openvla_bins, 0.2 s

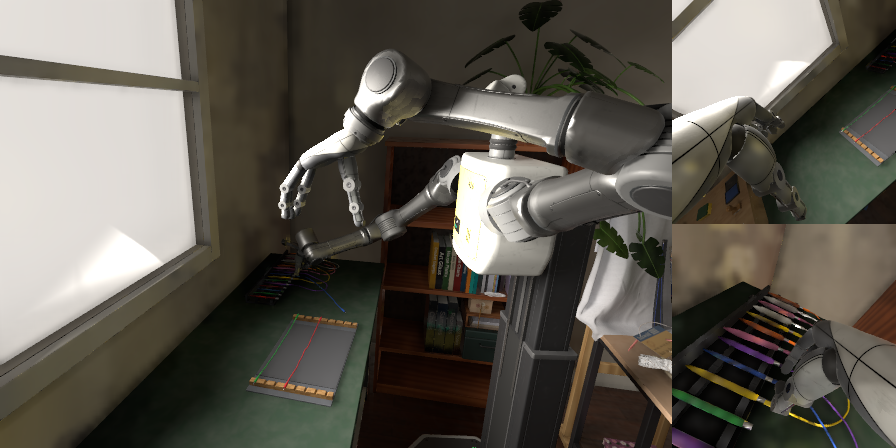R -166 211 1663, -28 91 32, 18 -28 94, 4, tips 17 36 123, 19 66 124, 7 47 80, -11 44 71. L -16 -18 650, -2 96 28, 93 12 -35, 104, tips 9 10 133, 25 -112 135, 6 -113 135, -11 -113 131. Base. Camera 718, 2 -96 -29

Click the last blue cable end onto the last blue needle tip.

136 121 121 128 114 124 8 128 128 128 128 128 128 128 128 128 128 128 128 128 128 128 128 128 128 255 128 128 128 128 128 128 128 128 128 128 128 128 128 128 128
